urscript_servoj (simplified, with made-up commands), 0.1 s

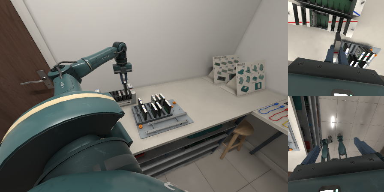R joints 114 37 -91 107 -67 97 -108, 398 -124 313, 0 0 -100, 0 -100 0, 110. L joints 95 96 -82 83 -92 103 61, 318 624 231, 0 -1 -100, 96 -28 1, 14. Torso joints 394. Base. Head 54 36. Camera 81 71 538, 48 65 -59, 81 -59 0
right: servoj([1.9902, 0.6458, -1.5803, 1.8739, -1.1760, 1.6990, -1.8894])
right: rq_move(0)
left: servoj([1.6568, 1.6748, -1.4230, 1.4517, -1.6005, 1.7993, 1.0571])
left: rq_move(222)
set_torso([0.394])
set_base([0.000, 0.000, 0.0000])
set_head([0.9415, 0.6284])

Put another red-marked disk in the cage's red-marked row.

right: servoj([1.9944, 0.6446, -1.5777, 1.8691, -1.1717, 1.7042, -1.8913])
left: servoj([1.6601, 1.7160, -1.4039, 1.3386, -1.6360, 1.8152, 0.9066])
left: rq_move(254)
set_torso([0.391])
set_head([0.9395, 0.6285])
